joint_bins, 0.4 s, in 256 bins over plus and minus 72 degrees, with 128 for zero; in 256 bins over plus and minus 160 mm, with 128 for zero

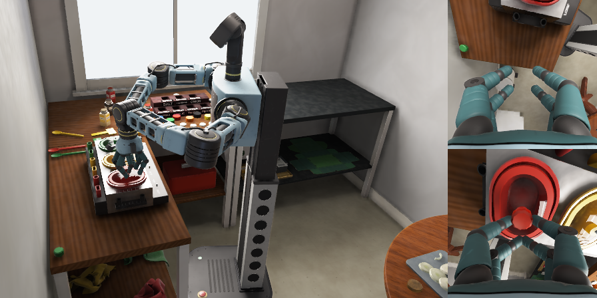R joints 93 0 -106 76 -82 76 -46, 447 69 157, -2 -1 -100, 51 -86 -1, 24, tips 18 -20 130, 19 19 130, -19 5 125, -19 -4 125. L joints 111 69 -103 116 -80 93 -108, 417 281 278, -1 0 -100, -90 -43 1, 31, tips 18 23 131, 19 -24 131, -19 -23 131, -19 23 131. Torso joints 754. Base. Camera 258 1417 1013, -12 -86 -49, -99 10 6

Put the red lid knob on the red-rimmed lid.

131 122 124 123 134 124 213 20 128 128 128 128 128 128 128 128 128 128 128 128 128 128 128 128 128 129 128 71 128 128 128 128 128 128 128 128 128 128 128 128 126 128 128 128
